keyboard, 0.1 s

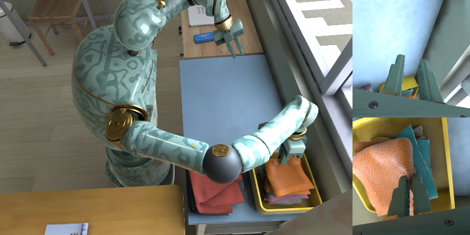R 311 776 328, 0 96 -27, -2 27 96, 7. L 206 683 749, 46 84 -30, 88 -48 0, 20. Base. Camera 1695, -5 83 55, 100 6 0

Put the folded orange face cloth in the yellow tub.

R> a2 f1 w1 x3
